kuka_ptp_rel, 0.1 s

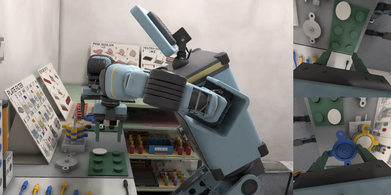R joints 126 17 -81 97 -85 100 -19, 478 -25 138, -1 0 -100, 98 18 -1, 90. L joints 145 48 -105 123 -76 84 -18, 425 200 121, 0 0 -100, -100 0 0, 65. Torso joints 334. Base. Camera 467 1206 484, -16 -97 -20, -99 14 9

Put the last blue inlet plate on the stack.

R: PTP_REL {A1 1.81, A2 -0.99, A3 -0.57, A4 -3.78, A5 1.25, A6 -0.05, A7 -0.10}
R: GRIP(79.9)
L: PTP_REL {A1 0.00, A2 -0.07, A3 -0.24, A4 0.02, A5 -0.07, A6 -0.20, A7 0.03}
SET_torso({t1 1.1})
